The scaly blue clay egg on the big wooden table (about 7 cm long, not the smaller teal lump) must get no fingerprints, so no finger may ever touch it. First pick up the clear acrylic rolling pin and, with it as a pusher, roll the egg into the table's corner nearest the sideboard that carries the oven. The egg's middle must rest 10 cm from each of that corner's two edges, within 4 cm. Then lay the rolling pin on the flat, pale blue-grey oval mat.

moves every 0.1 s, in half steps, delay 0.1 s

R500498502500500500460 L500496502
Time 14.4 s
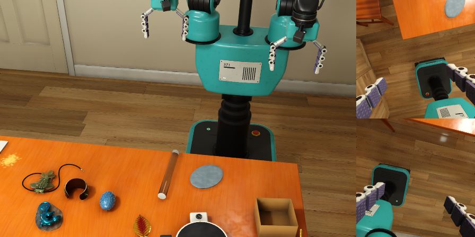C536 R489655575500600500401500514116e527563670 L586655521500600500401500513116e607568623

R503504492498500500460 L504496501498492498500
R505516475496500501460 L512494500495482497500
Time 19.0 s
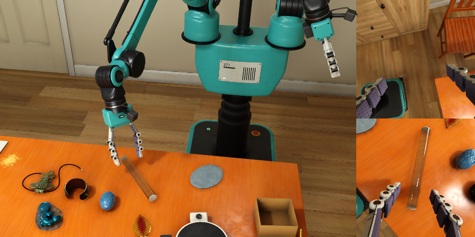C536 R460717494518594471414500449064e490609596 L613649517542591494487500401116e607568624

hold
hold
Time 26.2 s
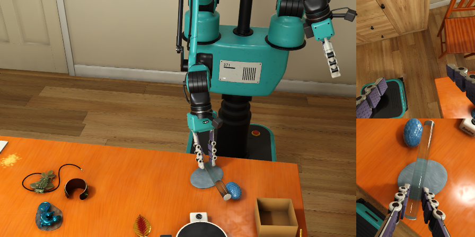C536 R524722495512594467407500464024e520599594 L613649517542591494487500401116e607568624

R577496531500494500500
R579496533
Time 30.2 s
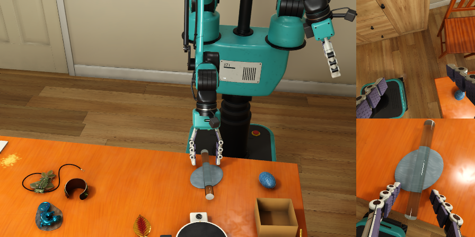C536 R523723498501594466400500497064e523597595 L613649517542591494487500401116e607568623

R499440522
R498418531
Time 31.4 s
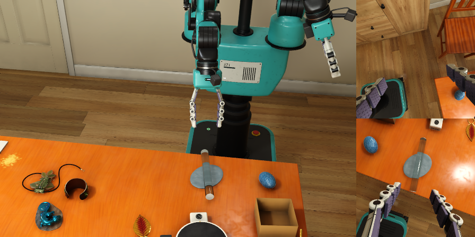C536 R522693508501594466400500497064e524578616 L613649517542591494487500401116e607568623

hold
R500496502
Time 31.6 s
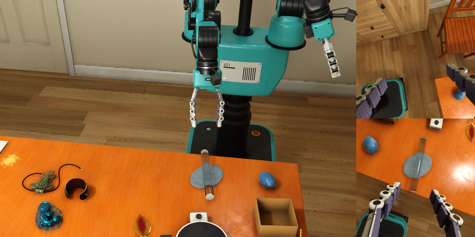C536 R522693508501594466400500497064e524578616 L613649517542591494487500401116e607568623

hold
hold
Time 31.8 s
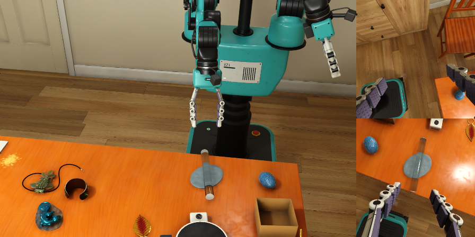C536 R522693508501594466400500497064e524578616 L613649517542591494487500401116e607568623

hold
hold
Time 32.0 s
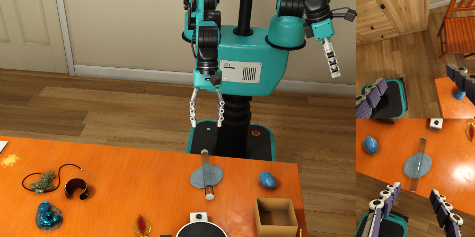C536 R522693508501594466400500497064e524578616 L613649517542591494487500401116e607568623

hold
hold
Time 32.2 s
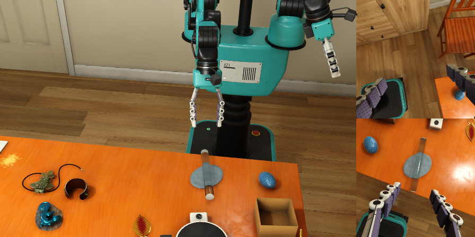C536 R522693508501594466400500497064e524578616 L613649517542591494487500401116e607568623

done
